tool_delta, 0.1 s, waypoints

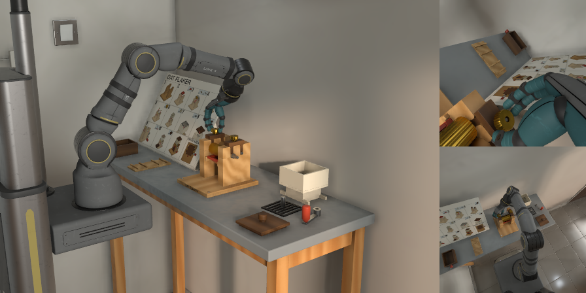R -17 445 1732, 1 100 0, -68 0 73, 29, tips 12 19 104, 20 60 106, 6 61 105. Base. Camera 610, 0 28 96, 100 1 0

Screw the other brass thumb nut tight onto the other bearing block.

R500500501500501452490t501503501i500494500m500495500 B501499500
